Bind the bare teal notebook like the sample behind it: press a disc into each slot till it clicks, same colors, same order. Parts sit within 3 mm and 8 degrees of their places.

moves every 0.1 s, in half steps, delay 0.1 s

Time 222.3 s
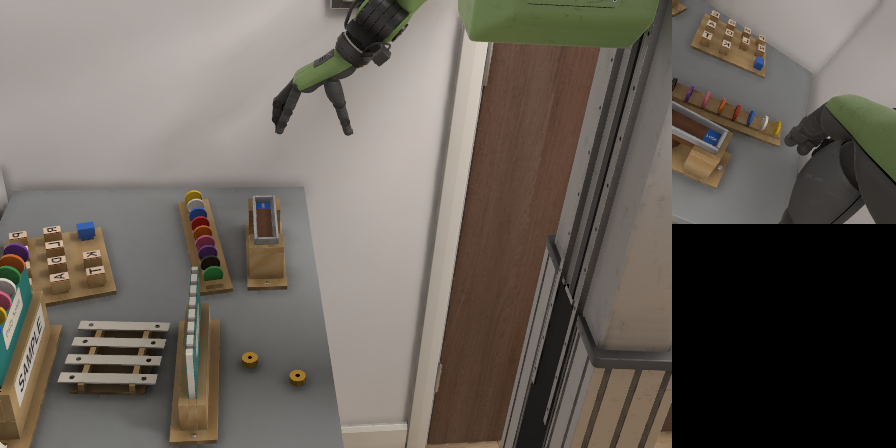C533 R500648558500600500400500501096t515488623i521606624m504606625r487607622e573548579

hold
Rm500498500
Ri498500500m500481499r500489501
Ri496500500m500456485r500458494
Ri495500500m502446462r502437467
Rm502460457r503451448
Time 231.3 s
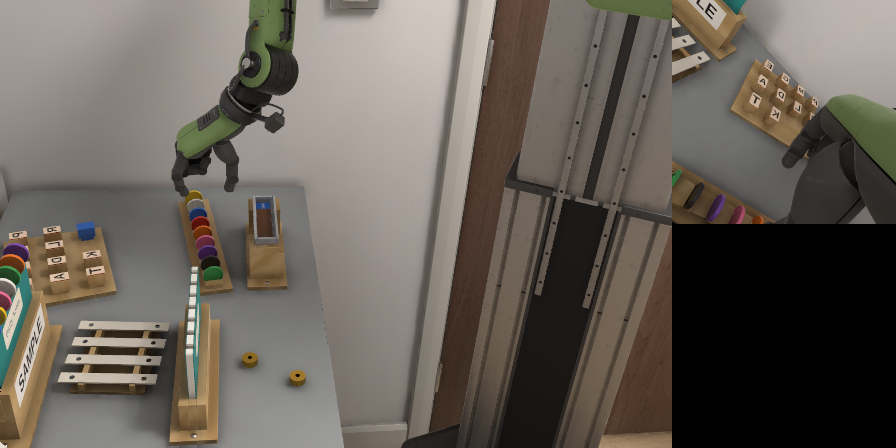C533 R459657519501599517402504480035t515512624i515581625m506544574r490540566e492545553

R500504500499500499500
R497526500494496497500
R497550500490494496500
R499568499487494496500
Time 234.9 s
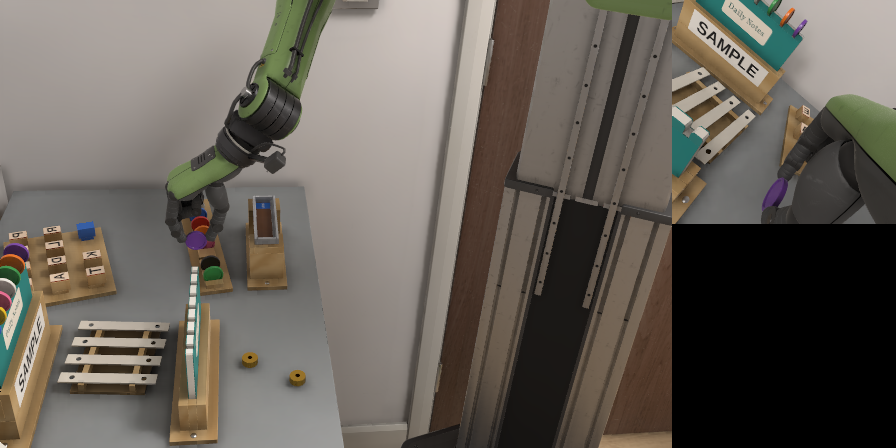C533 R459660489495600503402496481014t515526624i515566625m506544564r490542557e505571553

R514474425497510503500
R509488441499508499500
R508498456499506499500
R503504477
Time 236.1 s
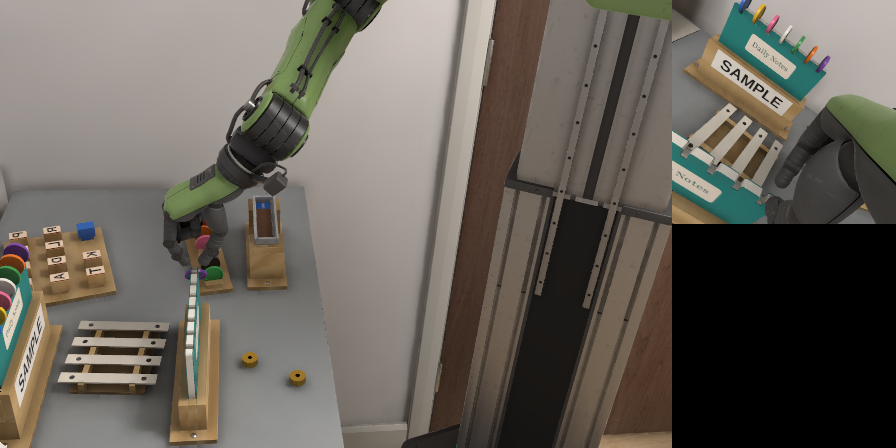C533 R461658470496600500401496488000t516536622i516556623m506545563r490542556e511586541

Rt500504500
Rt499495503i499504503m500499512r500498510
Rt499496503i499504503
Rt499499502i499501502
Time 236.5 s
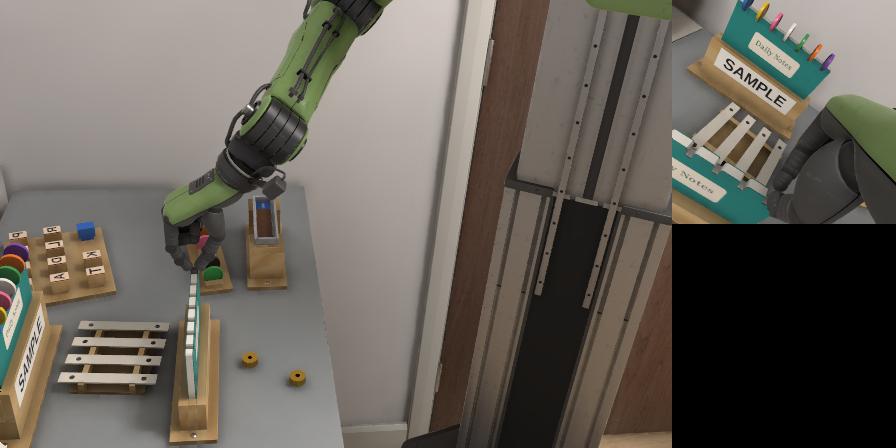C533 R461659470497600500401497488000t515536623i516556625m507543569r490541561e512587540

Rt500503501i500496501 B500500500
Rt500505500i501495500
Rt500505500i501494499
Rt500505500
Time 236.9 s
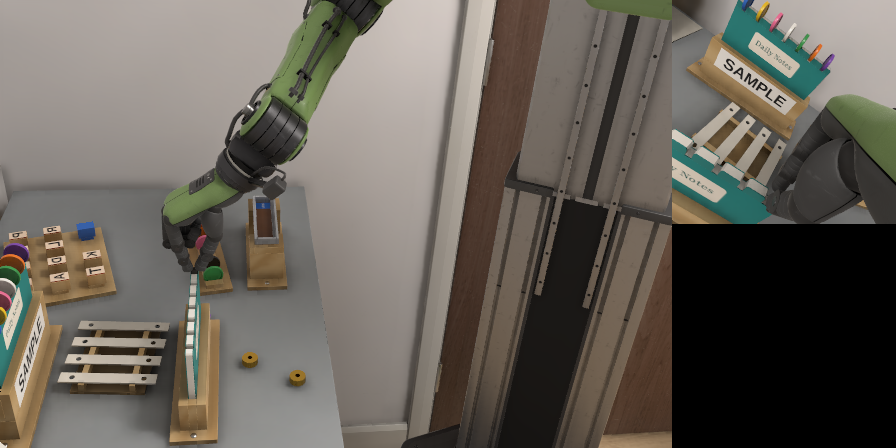C533 R461659470497600500401497488000t515539624i516553626m506544574r490541566e512587540

R501500501t500502499i500497499
R498504521501498501500t500496499i500502500
R494508551501496501500t500484500i499517501
R491512579503494503500t501479501i499523501
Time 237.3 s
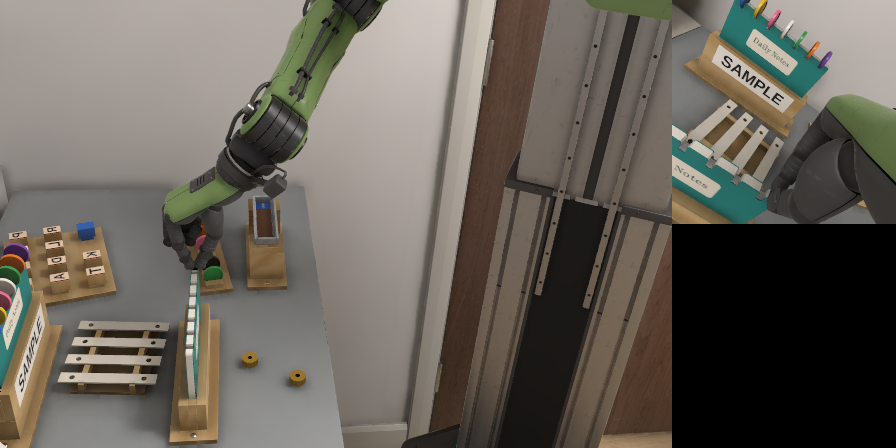C533 R461659473496600501401496487000t515538624i517553626m506544574r490541566e511586541

R488514596503492500500t500478500i499525499
R483516603504492499500
R482516604504492496500
R479516604504492493500t500497500
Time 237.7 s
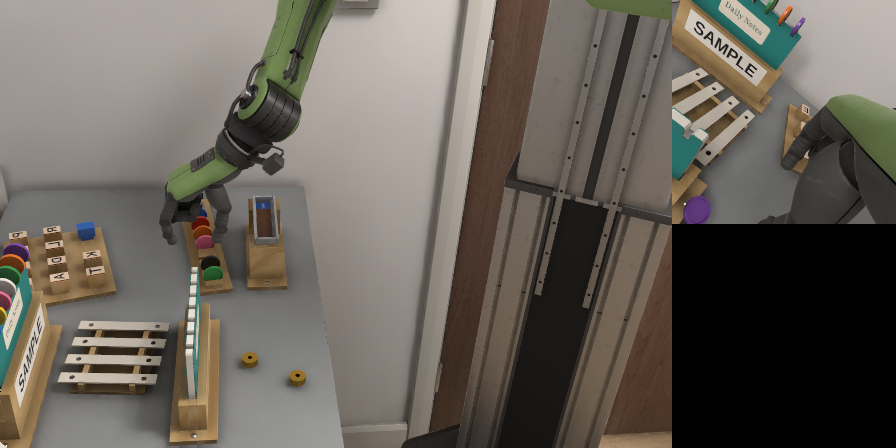C533 R458662494496600503402497481033t515514624i515580625m506544574r490541566e506573552

R479516604506492492500
R480520603506492492500
R483524600506494492500
R489532589503494492500
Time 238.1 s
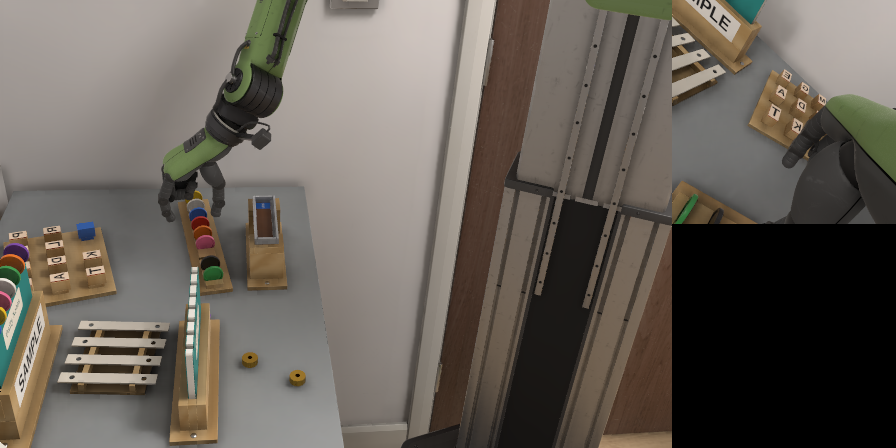C533 R454666516502600506403504475035t515512625i515582625m506544574r490541566e501559557

R498538575500494494500
R504542555499496496500
R507542533496496499500
R505530514
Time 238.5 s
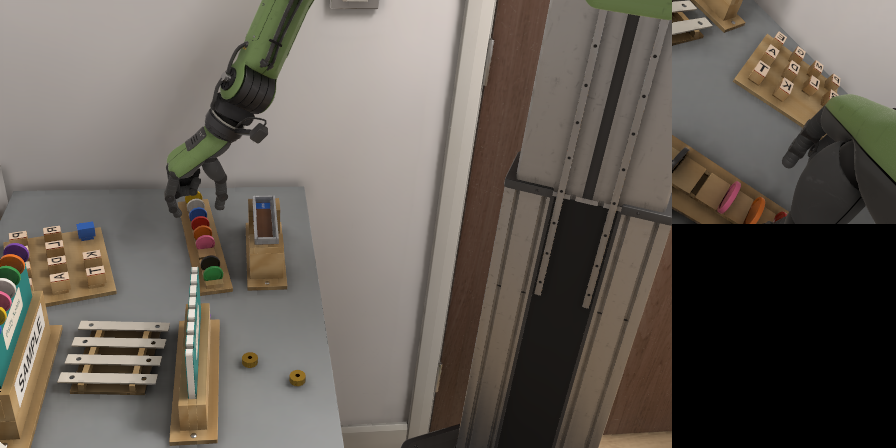C533 R454675531506600506404508472035t515512625i515582625m506544574r490541566e505562560

R503512503
hold
hold
R503514500t500506500i500495500
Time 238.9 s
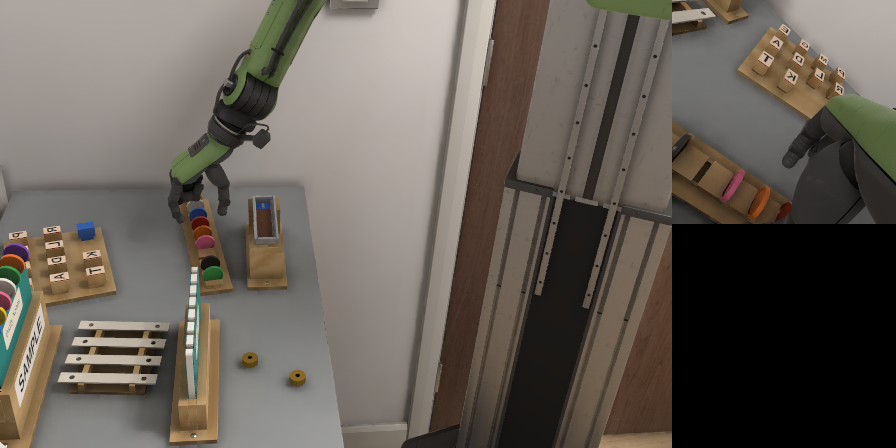C533 R454677532506600505405508471035t515512625i515582625m506544574r490541566e509567560

R503528500500500503500
R503530500t500505500i500495500
R501526499t500504500i500495500
R500520500t500504500
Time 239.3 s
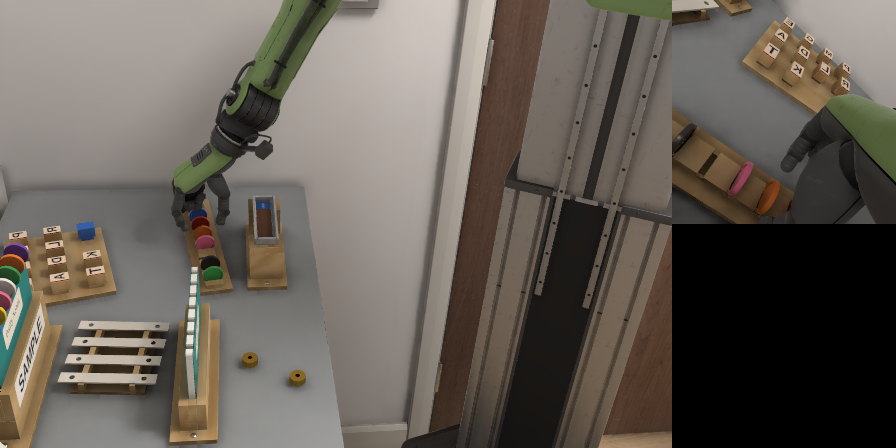C533 R455683532505600505405506471027t515518625i515576625m506544574r490541566e512572558

R500514500t500504500i500496500
R500506500500500500500t500504500i500496500
Rt500505500i500496500
Rt500505500i500496500
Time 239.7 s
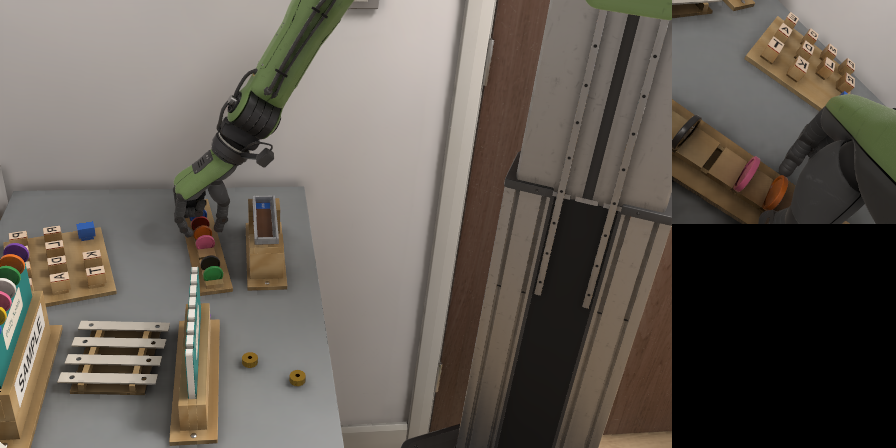C533 R455685532505600505405506471020t515523625i515571625m506544574r490541566e513576556

Rt500505500i500496500
Rt500505500i500496500
Rt500503499i500497499
R500496500t500508498i501493498m500500498r500500498
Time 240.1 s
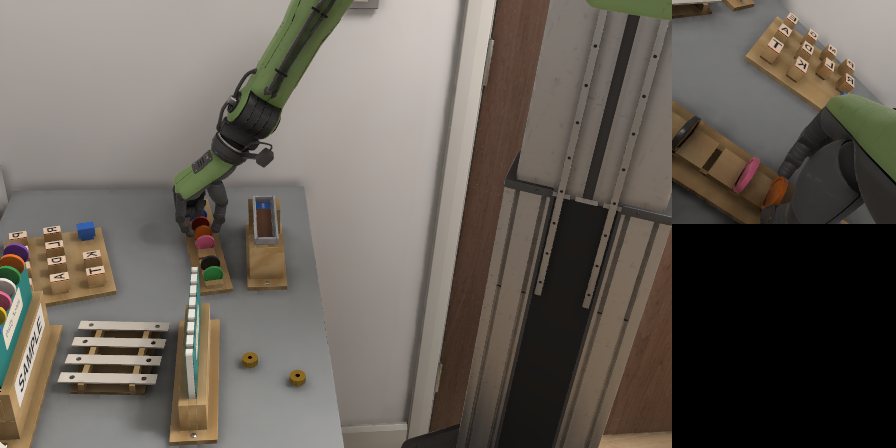C533 R455685532505600505405506471015t515527625i515569626m506544574r490541566e513576556

R500480500t501512496i502488497m500500497r500500497
R499462496501500499500t501513496m500500497
R497450475i501488497m500500497r500500497
R499444450501502501500m500500497r500500497
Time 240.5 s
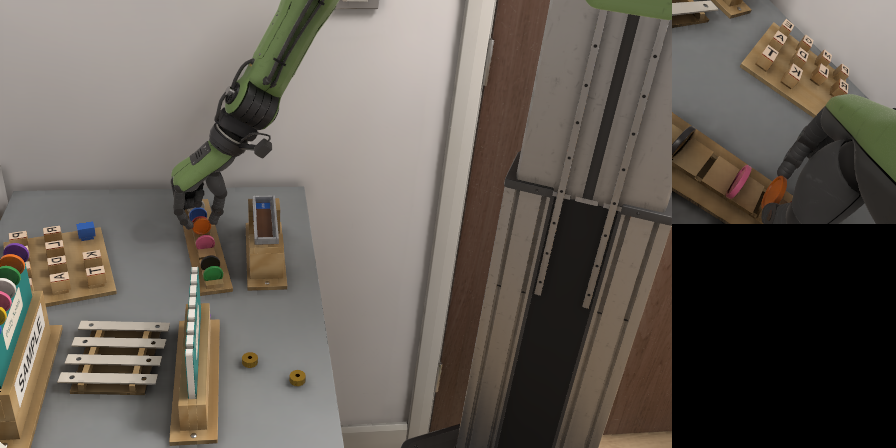C533 R454680531505600506405507471013t515528624i516568625m506544571r490541563e511571558

R504442429503504503500t501511497i501487497m500500497
R508442417501506507500m500500497r500501497
R514446408500506508500
R521452404498504510500m500500497r500501497
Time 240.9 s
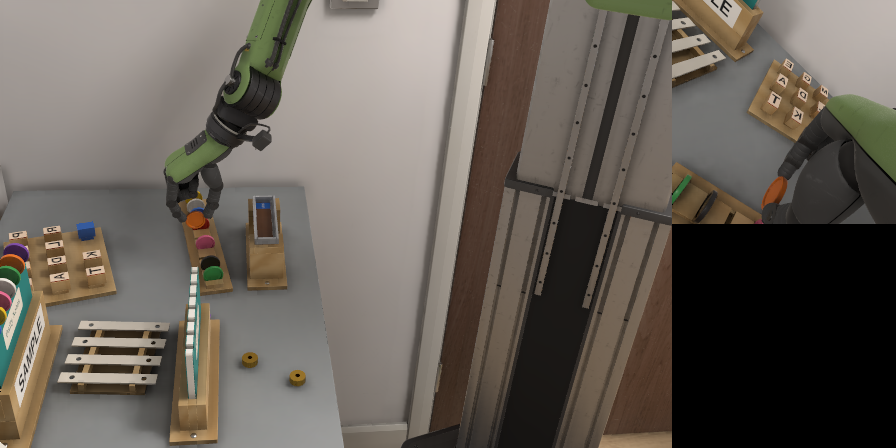C533 R455667515502600507403504474013t515528624i515568625m507544567r490541559e503561558

R525456403498504510500
R527460404498506510500m500500497r500501498
R525464403497508508500
R521466404497506506500
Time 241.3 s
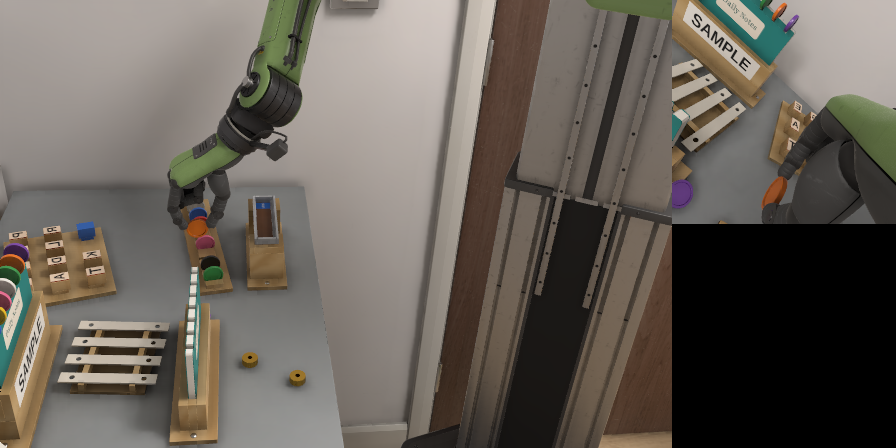C533 R459658495495600506402496478013t515528624i515568625m507544564r490543556e502564555

R517472408497506503500m500501499
R512478412499506501500
R508486419499506499500
R504494429497506497500
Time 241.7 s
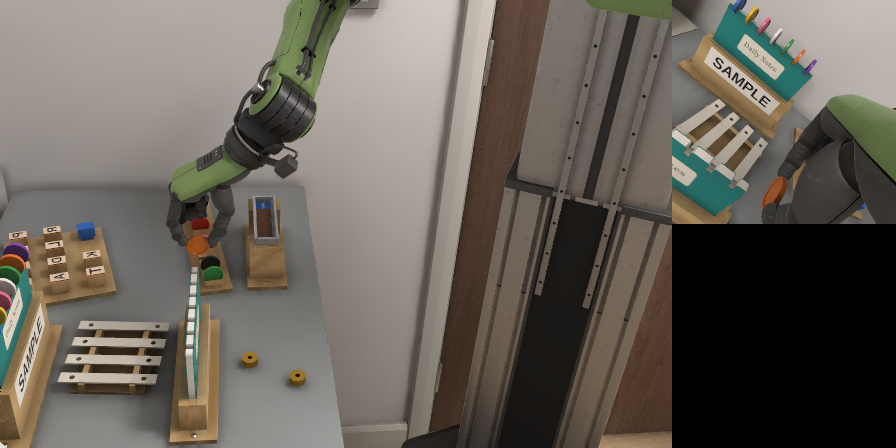C533 R463653475493600505402494483013t515528624i515567625m507545563r490543556e507579547

R501502443499506496500
R499506456499504496500
R499504476500502497500
hold
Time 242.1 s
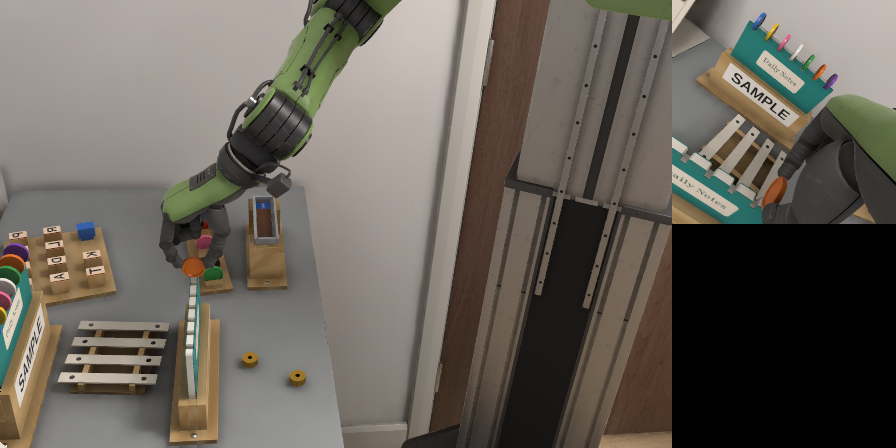C533 R463653463497600504401497487013t515528624i515567625m507545563r490543556e512590536

hold
hold
hold
hold
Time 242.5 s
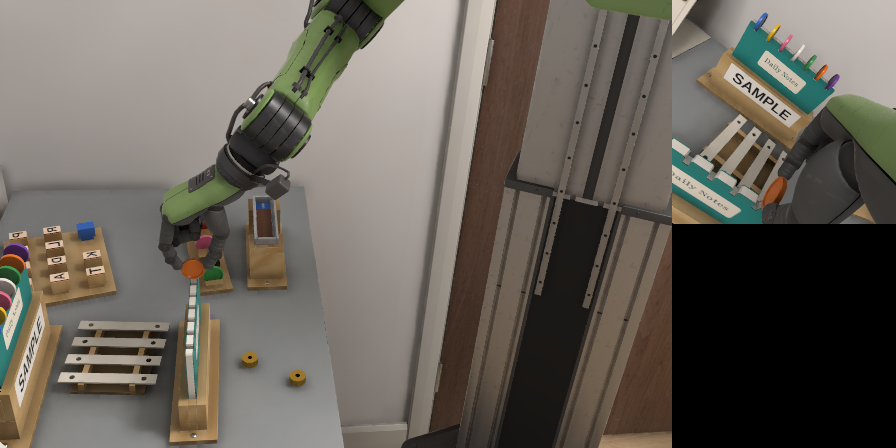C533 R463653463497600504401497487013t515528624i515567625m507545563r490543556e512591535

R500506500
R500512500499500499500
R500516500
R500518500500500497500
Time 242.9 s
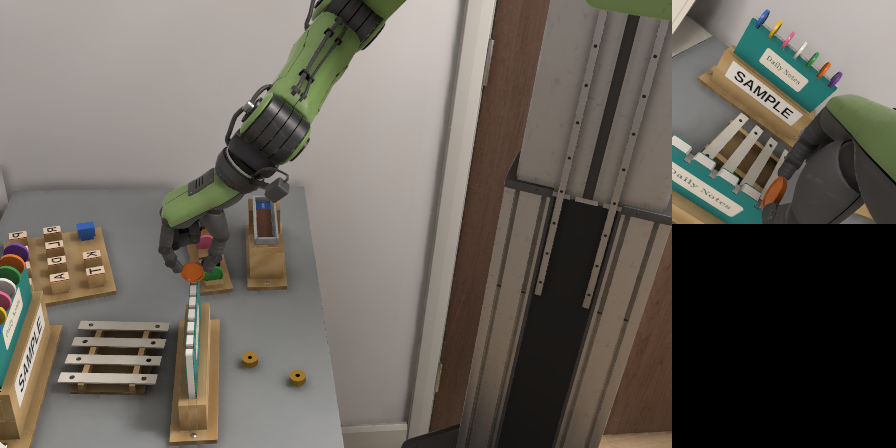C533 R463655463497600504401498487013t515528624i515567625m507545563r490543556e512591534

R500516500
R499510499
hold
hold
